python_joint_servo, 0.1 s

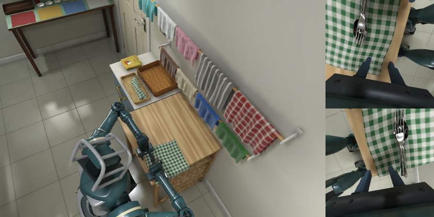R joints 72 26 -84 125 72 -93 10, 315 -30 33, 5 8 -100, 100 -5 4, 48. L joints 80 48 -91 132 77 -83 -8, 327 130 36, 5 -9 -99, -100 6 -6, 48. Torso joints 298. Base. Camera 76 -468 1510, 30 50 -81, 88 -48 3
right.servo_j([1.262, 0.445, -1.472, 2.178, 1.264, -1.624, 0.176])
right.gripper.move(0.048)
left.servo_j([1.398, 0.835, -1.586, 2.311, 1.345, -1.450, -0.146])
left.gripper.move(0.048)
torso.move(0.298)
base.move(0.000, 0.000, 0.000)

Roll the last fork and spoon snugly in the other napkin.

right.servo_j([1.254, 0.449, -1.479, 2.171, 1.251, -1.615, 0.166])
left.servo_j([1.387, 0.834, -1.594, 2.308, 1.329, -1.443, -0.147])
